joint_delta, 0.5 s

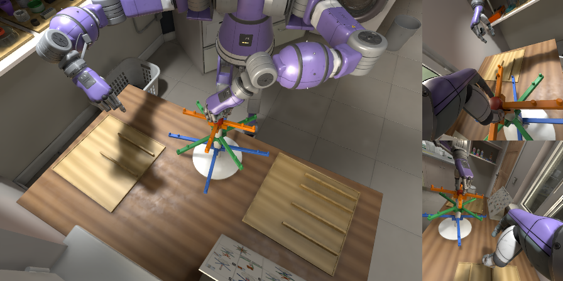R joints 94 74 -61 75 122 -81 -42, 479 -384 316, -11 24 -97, 68 73 10, 29, tips 15 16 125, 15 77 125, 6 43 74, -10 40 66. L joints 114 27 -90 100 93 -54 3, 469 -63 286, 0 -1 -100, -33 94 -1, 20, tips 21 -23 124, 14 -72 125, 7 -45 63, -10 -43 56. Torso joints 479. Base. Camera 930 -16 918, -51 -8 -86, -14 99 -1

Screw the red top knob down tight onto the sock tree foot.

R500500500500500500500501t500500500i500501500m500501500r500500500 L524501473548387498723504t495504500i501498500m499501511r500502510 B500500500
